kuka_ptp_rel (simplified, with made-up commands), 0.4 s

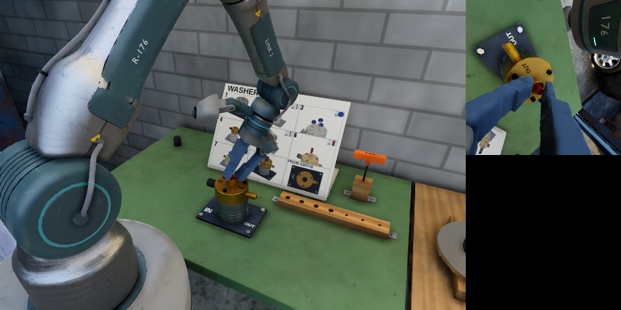R joints 16 37 111 18 59 -72, 439 -48 144, -34 36 -87, -59 63 50, 18. Torso joints 253. Base. Camera -146 -342 601, 77 37 -52, 43 -90 -2

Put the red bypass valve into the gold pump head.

PTP_REL {A1 -1.73, A2 -5.88, A3 4.57, A4 -2.06, A5 -5.38, A6 2.98}
GRIP(22.2)
